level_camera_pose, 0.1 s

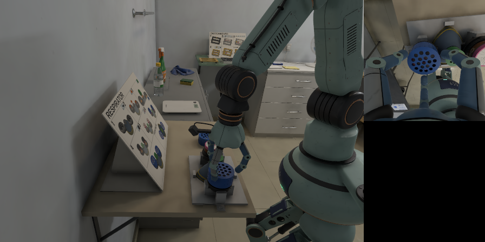R 129 395 488, -1 100 -1, 55 1 83, 76, tips 0 -47 146, 40 23 146, -40 23 146. Base. Camera 499, 2 46 89, 100 -3 0
R532599372499600499555501583076t500500500i500500500m500500500 B500500500

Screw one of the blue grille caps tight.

R532598372499600500518501598077
